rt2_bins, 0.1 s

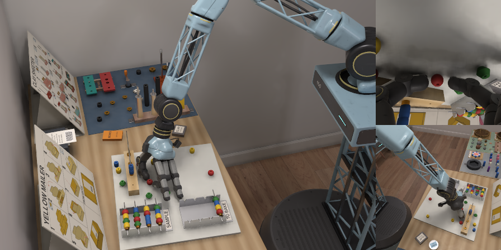R 787 69 19, 28 32 -90, -53 84 13, 30, tips 0 -28 158, 30 122 159, 0 26 160, -30 125 157. Camera 841 1237 1228, -12 -76 -63, -99 16 0

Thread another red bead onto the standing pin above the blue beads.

0 128 128 128 128 128 128 219 128 130 128 128 128 128 128 125 128 128 128 128
